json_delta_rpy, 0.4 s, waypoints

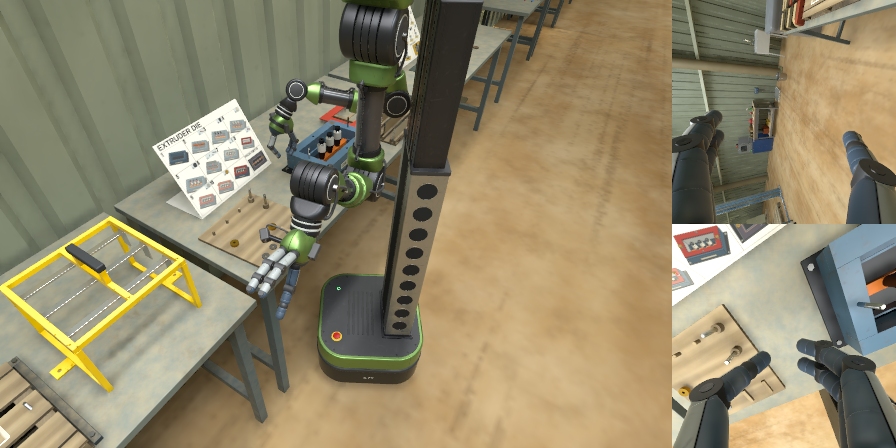R 367 -163 1027, 0 0 -100, -79 -62 0, 28, tips 0 -23 145, 12 22 147, -12 22 147. L 260 664 1246, 36 87 -34, -13 -32 -94, 126, tips 0 75 145, 12 -74 147, -12 -74 147. Base. Camera 129 1094 1846, 2 -73 -68, -100 -4 1

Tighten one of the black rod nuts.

{"right": {"position": {"x": 0.4, "y": -0.2, "z": -0.2}, "index": {"index_x": 0.0, "index_y": 0.1, "index_z": -0.1}, "middle": {"middle_x": 0.0, "middle_y": -0.6, "middle_z": 0.0}}, "left": {"position": {"x": 0.6, "y": -0.3, "z": 0.0}, "rotation": {"roll": 0.1, "pitch": 0.0, "yaw": 0.0}}, "base": {"forward": -38.9, "left": 1.5, "turn_left": -11.8}}
